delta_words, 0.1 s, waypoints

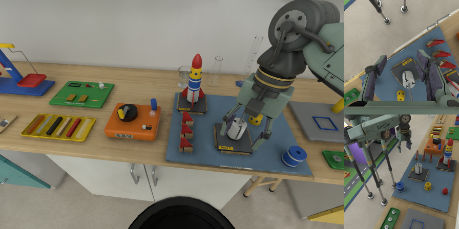R 175 333 235, -10 99 -12, -77 0 64, 66. Base. Camera 539, 0 74 67, 100 0 0

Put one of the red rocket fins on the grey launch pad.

R left 30 down 18 away 17 tipnear 3 cw 15 tipleft 4 close 35 B500500500
